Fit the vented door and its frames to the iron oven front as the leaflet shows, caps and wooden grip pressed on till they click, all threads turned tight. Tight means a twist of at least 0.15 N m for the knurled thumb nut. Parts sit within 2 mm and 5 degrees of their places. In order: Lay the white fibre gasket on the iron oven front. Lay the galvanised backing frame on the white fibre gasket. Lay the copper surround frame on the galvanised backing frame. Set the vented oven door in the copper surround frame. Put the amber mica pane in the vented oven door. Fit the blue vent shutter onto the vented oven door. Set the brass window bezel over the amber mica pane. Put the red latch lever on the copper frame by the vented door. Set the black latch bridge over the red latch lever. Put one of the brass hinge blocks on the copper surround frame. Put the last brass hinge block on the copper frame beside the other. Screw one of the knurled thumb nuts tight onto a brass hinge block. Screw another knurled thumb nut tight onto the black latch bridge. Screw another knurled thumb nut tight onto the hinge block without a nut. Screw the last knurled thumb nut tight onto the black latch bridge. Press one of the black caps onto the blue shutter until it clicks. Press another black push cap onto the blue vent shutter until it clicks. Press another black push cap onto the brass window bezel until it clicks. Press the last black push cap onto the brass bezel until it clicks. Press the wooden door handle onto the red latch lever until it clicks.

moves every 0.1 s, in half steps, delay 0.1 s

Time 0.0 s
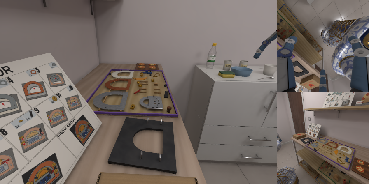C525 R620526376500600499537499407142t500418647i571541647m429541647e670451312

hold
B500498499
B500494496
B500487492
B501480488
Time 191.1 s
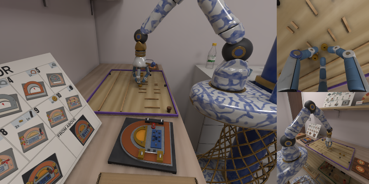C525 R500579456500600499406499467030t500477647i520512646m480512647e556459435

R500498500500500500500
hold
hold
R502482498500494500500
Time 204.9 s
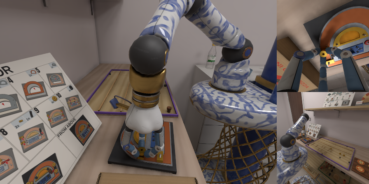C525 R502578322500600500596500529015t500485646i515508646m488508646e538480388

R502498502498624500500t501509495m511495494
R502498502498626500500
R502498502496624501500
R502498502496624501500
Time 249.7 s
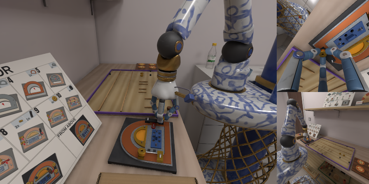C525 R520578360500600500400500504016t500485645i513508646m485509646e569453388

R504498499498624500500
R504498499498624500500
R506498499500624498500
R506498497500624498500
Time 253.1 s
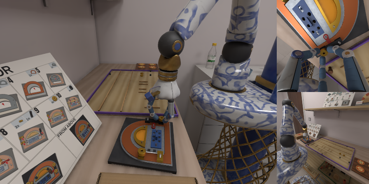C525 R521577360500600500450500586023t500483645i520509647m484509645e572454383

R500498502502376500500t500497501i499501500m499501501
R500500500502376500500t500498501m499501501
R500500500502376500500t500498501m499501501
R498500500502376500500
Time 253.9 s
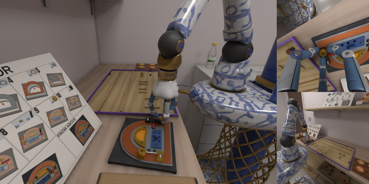C525 R520577360500600500427500432027t500479646i519510647m482510646e565453394

R500500502504376499500
R500500500504376497500
R500500500502378498500
R498500500502376500500
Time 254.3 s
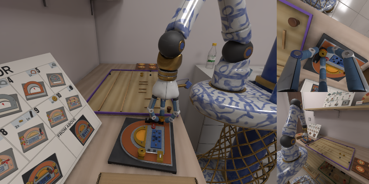C525 R521577360500600501507500400027t500479646i519510647m481511646e561454399

R498500502502376500500
R500500502504376499500
R500502500504376499500
R500500500504376499500
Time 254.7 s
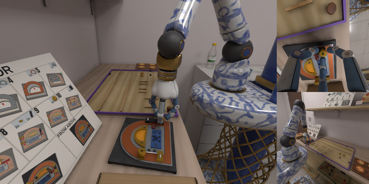C525 R521577360500600500575500434027t500479646i519510647m481511646e559455403

R500500500502376498500
R500500500502376498500
R498502500502390500500t500505500i495497500m504498500
R500500500502414500500t500510500i491495500m509495500
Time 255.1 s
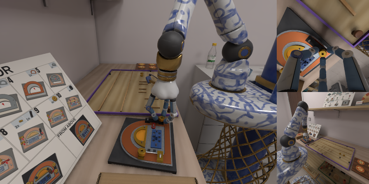C525 R521577360500600500596500527026t500479646i518510647m481511646e553458411

R500500500502442500500t500503499i496498498m504498499
Rt500500499i499500500m501500500
R500500500500494500500t500504498i495497497m505497497
Rt500509497i491494496m510495495
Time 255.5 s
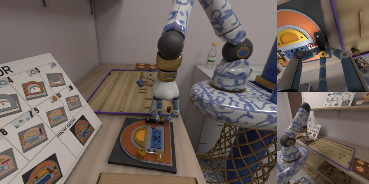C525 R520577360500600500582500558019t500483646i514508646m484509647e551459413

Rt500507498
R502500502500514500500t500507497i491494495m510495495
R502500502500538500500
R502500500498568500500t500507497i491495496
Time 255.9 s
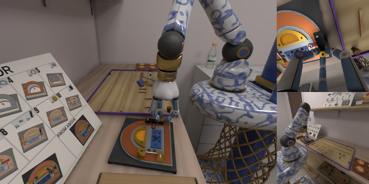C525 R521577360500600500588500548016t500484646i514506646m485508646e552459412

R500498500496598501500t500508496i490496495m510494495
R500498500496616501500t500509496i488496494m511493494
R500498500498624500500t500510495i486495493m512492493
R502498500498624500500m513491493
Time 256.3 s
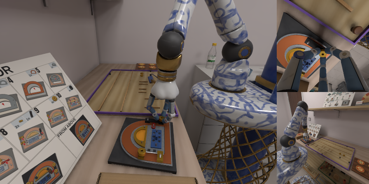C525 R520578360500600500596500473015t500485646i514506646m486509646e556456407

R502498500498624502500
R500498500498626502500
R500498500496626501500
R500498500496624501500
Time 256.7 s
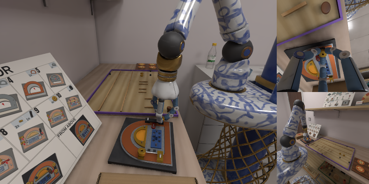C525 R521578360500600500539500408015t500485646i514507646m486509646e560454401

R500498500498624500500
R500498498498626500500
R500498500498624500500e524496468
R500496500498624500500
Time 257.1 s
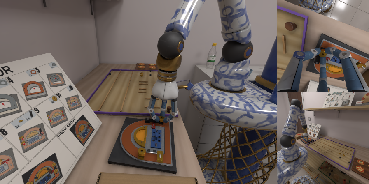C525 R521578360500600500453500412015t500485646i514507646m486509646e564453395

R502496500498624500500i486496493
R502498500498624500500
R502498500498624500500
R502498502498624500500
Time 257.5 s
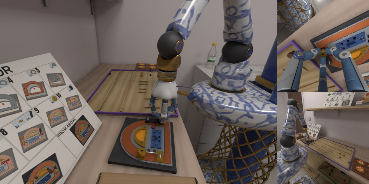C525 R520578360501600500402501482015t500485646i513507646m485509647e568453389

R502498502498622500500
R502498502498624500500t500509496i486495493m513490491
R502498502500624500500
R504498501500626500500
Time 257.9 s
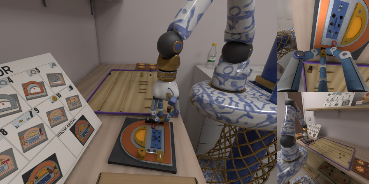C525 R520578360500600500424500565015t500485646i514508646m486509646e571454384

R504498501500624500500
R506498501498626500500
R506498501498624498500
R506498501500624498500
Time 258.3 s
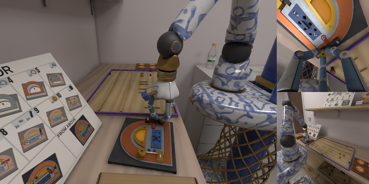C525 R520578360500600500503500600015t500485646i515507647m487509646e574455379

R506498501500624498500e523510462
R508498501500612498500t500505498i492498497m506495497
R508500501500588498500t500501500i500501500m500501500
R508500501502554498500t500500499i500501500m499501500
